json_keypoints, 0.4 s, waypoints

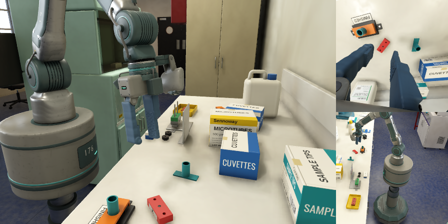R 492 -262 179, 14 -6 -99, 54 84 2, 45. Camera 626 -776 399, -17 94 -30, 98 18 -1
{"arm": {"points": [475.3, -254.1, 297.2, 474.0, -289.0, 177.9, 509.0, -234.5, 179.2]}}

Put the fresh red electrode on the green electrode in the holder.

{"arm": {"points": [529.2, -316.8, 216.6, 504.4, -337.5, 96.5, 554.4, -296.3, 96.6]}}
